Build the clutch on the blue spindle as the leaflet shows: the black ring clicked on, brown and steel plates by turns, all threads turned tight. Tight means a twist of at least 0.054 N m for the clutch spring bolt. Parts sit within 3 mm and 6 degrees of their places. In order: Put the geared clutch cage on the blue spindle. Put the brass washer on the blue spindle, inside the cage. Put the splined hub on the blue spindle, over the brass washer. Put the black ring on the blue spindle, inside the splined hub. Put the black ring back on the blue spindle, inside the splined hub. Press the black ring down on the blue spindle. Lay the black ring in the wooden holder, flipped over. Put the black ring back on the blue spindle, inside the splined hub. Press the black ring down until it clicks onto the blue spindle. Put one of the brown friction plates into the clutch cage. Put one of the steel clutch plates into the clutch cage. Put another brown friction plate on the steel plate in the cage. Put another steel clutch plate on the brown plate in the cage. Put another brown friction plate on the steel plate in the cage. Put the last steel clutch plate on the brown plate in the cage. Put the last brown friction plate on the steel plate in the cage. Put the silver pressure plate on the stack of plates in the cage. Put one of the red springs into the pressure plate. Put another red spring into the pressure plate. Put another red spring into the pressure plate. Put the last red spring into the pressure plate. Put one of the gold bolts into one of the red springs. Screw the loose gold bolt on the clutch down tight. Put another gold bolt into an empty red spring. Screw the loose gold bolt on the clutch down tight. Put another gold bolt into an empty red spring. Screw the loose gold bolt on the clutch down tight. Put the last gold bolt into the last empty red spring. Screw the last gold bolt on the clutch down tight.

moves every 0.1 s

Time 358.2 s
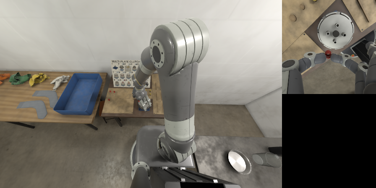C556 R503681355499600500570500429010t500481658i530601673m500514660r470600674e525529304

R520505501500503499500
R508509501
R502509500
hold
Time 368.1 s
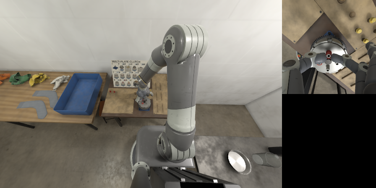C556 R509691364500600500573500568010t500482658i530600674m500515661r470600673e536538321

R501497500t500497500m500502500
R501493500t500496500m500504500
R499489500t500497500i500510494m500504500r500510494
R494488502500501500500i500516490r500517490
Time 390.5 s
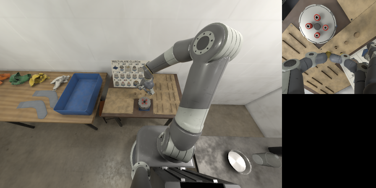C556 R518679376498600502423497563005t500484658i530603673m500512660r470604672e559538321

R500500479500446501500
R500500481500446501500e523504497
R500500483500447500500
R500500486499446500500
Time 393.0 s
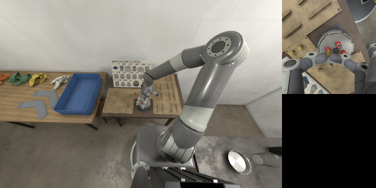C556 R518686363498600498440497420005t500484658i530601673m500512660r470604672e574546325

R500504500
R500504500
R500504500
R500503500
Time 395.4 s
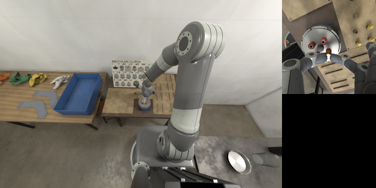C556 R518689364500600500553501585005t500484658i530601673m500512660r470604672e546536320

R502500500500554500500
R501500500500553500500e485498496
R501500500500553499500
R501500500500554499500
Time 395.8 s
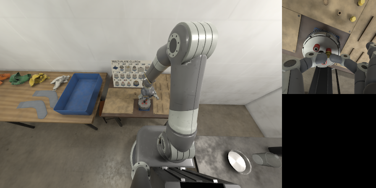C556 R518689364500600500598500518005t500484658i530601673m500511660r470604672e538535318

R501500499500554500500
R501500499500553500500
R501500499500553500500e485500496
R501500499500550499500
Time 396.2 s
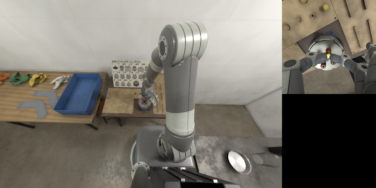C556 R518689364499600500580501440005t500484658i530601673m500511660r470604672e531534315

R500500499500546499500
R500500500500538500500
R500500500500528500500
R501500500500515500500
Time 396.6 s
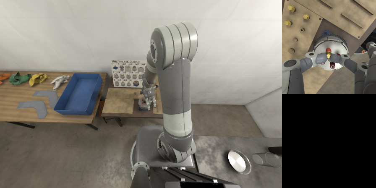C556 R518689363500600500539500408005t500484658i530601673m500512660r470604672e525534314

hold
hold
R500499500t500503498i500499500m500496498
R500498499t500501499m500498499
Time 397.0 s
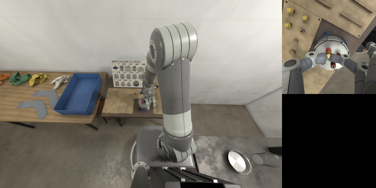C556 R518689363500600500538500407005t500484658i530600674m500512660r470604672e525534313

R500498499500493500500t500499500i500501500m500501500
R500497500499484500500t500498500i500501500m500502500
R500498500499472500500t500496500m500504500e513499502
R500499500500460500500t500497500i500507496m500505500r500507496
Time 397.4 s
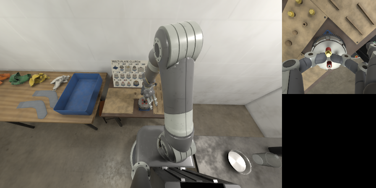C556 R518687363500600500565500424010t500481658i530602673m500514660r470604672e527534314

R501499500500452500500i500514491r500513491
R500499501500447500500i500515490r500515489
R500500501500446501500i500513490r500510492
R501501501500446501500i500510492r500509492
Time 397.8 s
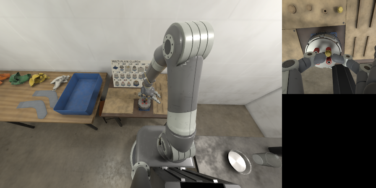C556 R518687364500600500600500496014t500480658i530618662m500517660r470618663e534534315

R501500501500445500500i500507494r500508493e519501506
R499500500500445500500i500505496r500505496
R499500500500446500500t500501500r500503497
R500500500500446500500r500504496
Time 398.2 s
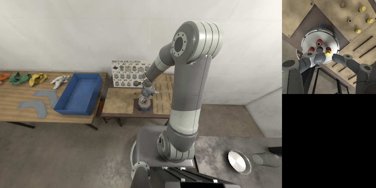C556 R518687364500600500569500572013t500480658i530625657m500517660r470621660e542535317

R500500500500446501500
R499500500500446501500
R499500501500446500500e520505506
R499500500500445500500
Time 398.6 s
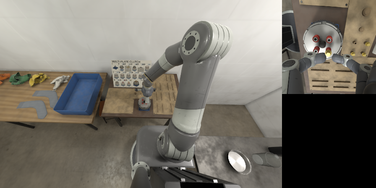C556 R518687364500600500491500600013t500481658i530625657m500517660r470625657e550536319

R500500500500445500500
R500500500500446500500
R499500499500446500500
R499500499500446500500
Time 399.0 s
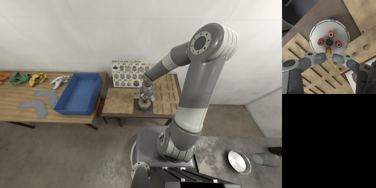C556 R517687364500600500420500559013t500481658i530625657m500517660r470625657e558539321

R500500499500447500500
R500500499500447500500e519509505
R500500499500448500500
R500500499500449500500
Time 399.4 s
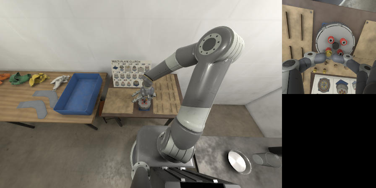C556 R517687364500600500402500482013t500481658i530625657m500517660r470625657e565542323

R500501499500450500500
R500502499500453500500
R501502500500461500500
R500502500500471500500
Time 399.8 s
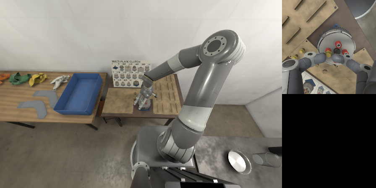C556 R518688363500600500433500425013t500481658i530625657m500517660r470625657e571545325

R500502500500483500500
hold
hold
Rt500502500m500497500
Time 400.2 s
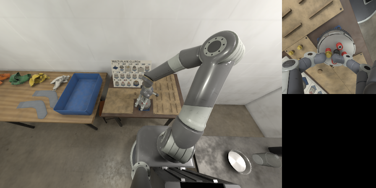C556 R518688363500600500441500419013t500481658i530625657m500517660r470625657e572546326

Rt500505500m500495500
Rm500495500
Rt500504500m500495500
Rt500499500m500495500
Rt500500499m500499499
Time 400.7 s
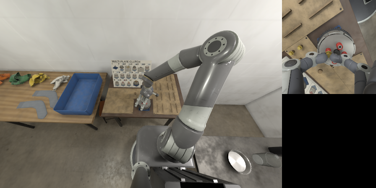C556 R518688363500600500441500419005t500484659i530625657m500512661r470625657e572546326

Rt500502498i500498502m500496497r500496503
R500500500t500504498i500493506m500496497r500493506
Ri500491508m500495497r500492506
R500499500500508500500i500491507r500492506
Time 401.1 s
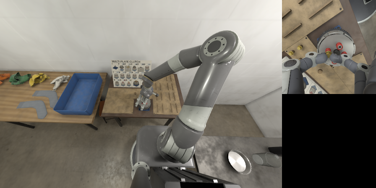C556 R518688363500600500439500421005t500484658i530618663m500512660r470617662e572546326

R500500500500519500500i500493505r500492506e497498499
R500500500500531500500i500496503r500492505
R500500500500541500500r500492505
R500500501500547500500i500502498r500492505
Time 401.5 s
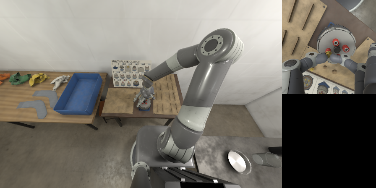C556 R517688363500600500408500462005t500484658i530609669m500512660r470608669e568544325

R500500501500550500500e487493497
R500500501500552500500r500495503
R500500501500553500500r500495503
R500500501500553500500
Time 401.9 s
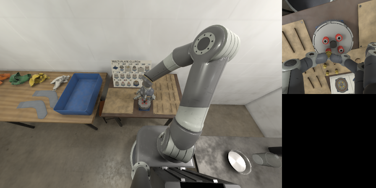C556 R517689364500600500409500541005t500484658i530605672m500512660r470602673e561541323

R501500501500554500500
R501500501500554500500e486495497
R501500501500554500500
R501500501500554500500
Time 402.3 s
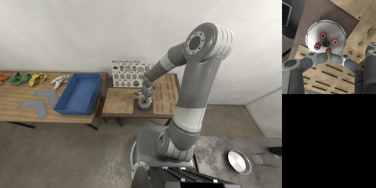C556 R518689364500600500469500595005t500484658i530605672m500512660r470600674e554538322

R501500501500554500500
R501500500500554500500
R502500500500553500500
R502500500500554500500
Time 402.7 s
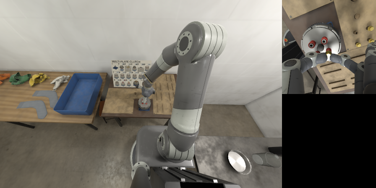C556 R518689364500600500550500587005t500484659i530605672m500512660r470600674e546536320

R501500500500554500500
R501500500500553500500e486498496
R501500500500553500500
R501500499500554500500
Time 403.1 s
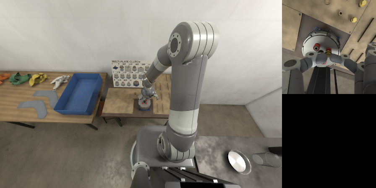C556 R518689364499600500598501521004t500484659i530605672m500511660r470600674e539535318

R501500499500554500500
R501500499500554499500
R500500499500553499500
R500500499500551500500e487500497
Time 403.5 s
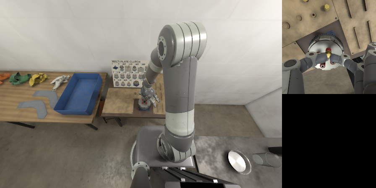C556 R518689363500600500582500442004t500484659i530605672m500511660r470600674e531534315

R500500500500548500500
R501500500500539500500
R500500500500529500500
R500500500500518500500
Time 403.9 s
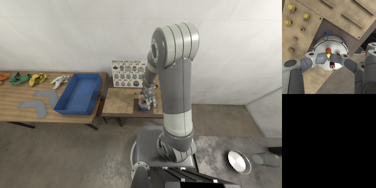C556 R518689363500600500540500408005t500484659i530605672m500512660r470600674e526534314

hold
hold
Ri500506496m500496498
R500499500500499500500t500502499i500502499m500498499
R501498500500493500500t500499500i500500501m500501500
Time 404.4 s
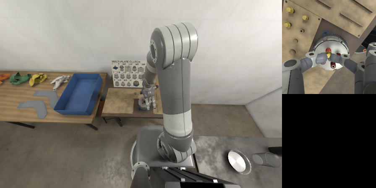C556 R518689363500600500538500407005t500484659i530606671m500512660r470600674e525534314

R501497500500484500500t500498500m500502500
R501498500500472500500t500496500m500503500
R500499500500461500500i500502499m500505500r500504498
R500499500499452500500i500511492r500514492
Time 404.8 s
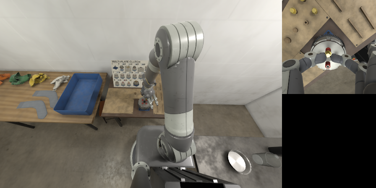C556 R518688363500600500572500430010t500481659i530606672m500515660r470601673e529534314

R500499501500447500500t500499499i500513490r500516490
R501500501500446500500t500500499i500511492r500516489
R500500500500446500500i500511491r500512491
R500500501500446500500i500507494r500508493
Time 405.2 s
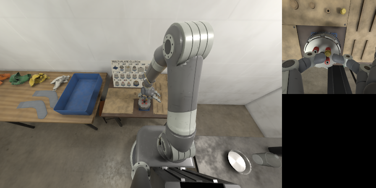C556 R518688364500600500600500506014t500480658i530621661m500517660r470620661e535534316

R500500501500446500500i500504496
R500500501500446500500i500505496r500502498
R499500500500446500500i500503497
R499500500499446500500i500504496r500501499e521504506
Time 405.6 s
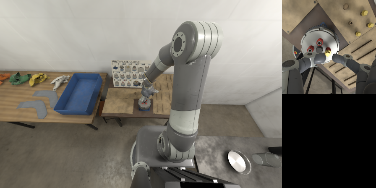C556 R518688364500600501562499579013t500480658i530623659m500517660r470624657e542535318

R499500500499445500500i500502498
R500500501500445501500
R500500500500446500500
R499500499500446500500
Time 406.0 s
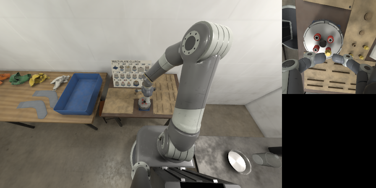C556 R518688364500600500481500598014t500480658i530625657m500517660r470624657e551537320

R499500499500446500500
R500500499500446500500
R500500499500446500500e520508506
R500500499500446500500
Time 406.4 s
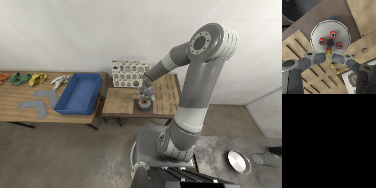C556 R518688364500600500414500551014t500480658i530625657m500517660r470624657e559539322

R500500500500446500500
R500500499500446500500
R500501499500448500500
R500501499500451500500
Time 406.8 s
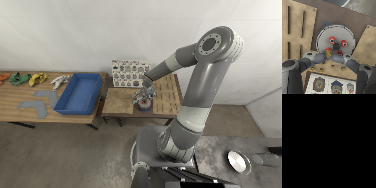C556 R517688363500600500404500471014t500481658i530625657m500517660r470624657e566542324

R500502500500454500500
R500502500500462500500
R500502500500472500500e509507504
R501502499500485500500
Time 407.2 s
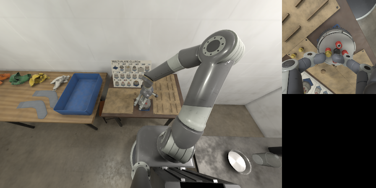C556 R517689363500600500437500423014t500481658i530625657m500517660r470624657e571545325

R500500500500495500500
R500500500
hold
hold
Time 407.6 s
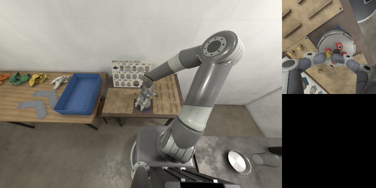C556 R518689363500600500440500420014t500481658i530625657m500517660r470624657e572546326

hold
Rt500505500m500495500
hold
Rm500495500
Rt500504500m500495500
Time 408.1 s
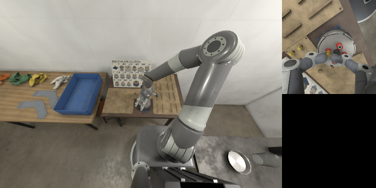C556 R518689363500600500440500420006t500484658i530625657m500513660r470624657e572546326

Rt500499500m500495500
Rt500500499i500499501m500498498
Rt500502498i500495505m500495497r500496504
R500500500i500493506r500493506
R500500500500505500500t500504498i500493506m500495497r500493506
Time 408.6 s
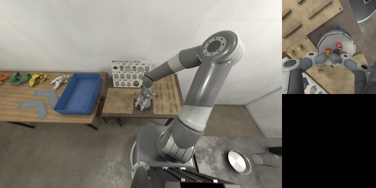C556 R518689363500600500440500420005t500484658i530621660m500512661r470621660e571546326

R500500500500515500500i500492506r500492506
R500500500500526500500i500492506r500492506
R500500500500537500500i500492506r500492506
R500500501500544499500i500492505r500492505
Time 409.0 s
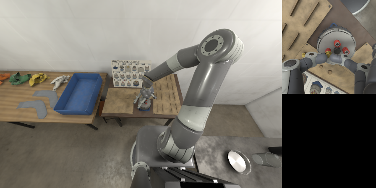C556 R517689363500600500414500448005t500484658i530612667m500512661r470612667e568544325

R500500501500549500500i500495503m500494497r500492505e487494497
R500500501500551500500
R500500501500552500500i500496502r500494503
R500500501500554500500
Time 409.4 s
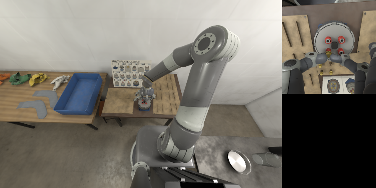C556 R517689364500600500403500523005t500484658i530606671m500512660r470604672e561541323

R501500501500554500500i500496502r500496502
R501500501500554500500i500496502
R501500501500554500500e486495496
R502500501500554500500
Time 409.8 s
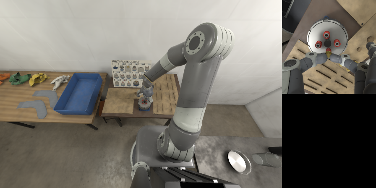C556 R518689364500600500453500588005t500484658i530601673m500512661r470600674e554538322

R502500500500553500500
R501500500500553500500
R501500500500554500500
R501500500500554500500
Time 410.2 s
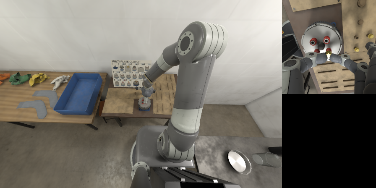C556 R518689364500600500533500594005t500484658i530601673m500512661r470600674e546536320

R501500500500553500500
R501500499500553500500e486497496
R501500499500554500500
R501500499500554500500
